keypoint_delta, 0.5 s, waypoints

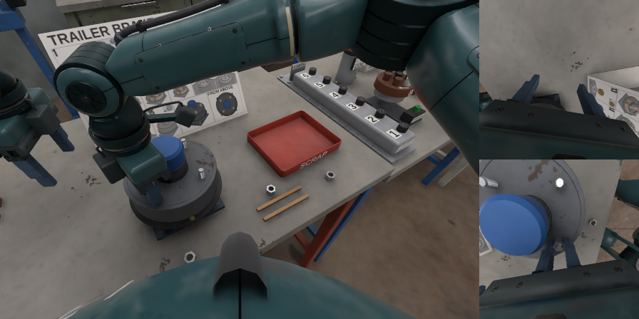R -152 337 224, -1 100 -1, 68 0 -73, 20. L -337 323 282, 0 100 0, -10 0 99, 74. Base. Camera 450, 0 75 66, 100 0 0

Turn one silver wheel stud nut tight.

R500500501516500487484500513 L500500500 B500500500
